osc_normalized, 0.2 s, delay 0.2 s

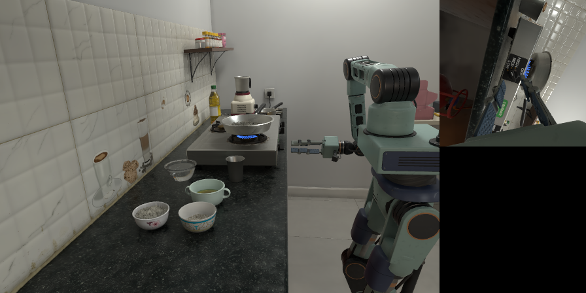R 309 -367 56, 100 0 1, -1 57 82, 40. Base. Camera 341 1038 501, 22 -93 -29, -98 -21 -6

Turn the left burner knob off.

[0.114, 0.004, 0.002, 0.000, 0.000, 0.000, 0.41, 0.000, 0.000, 0.000]
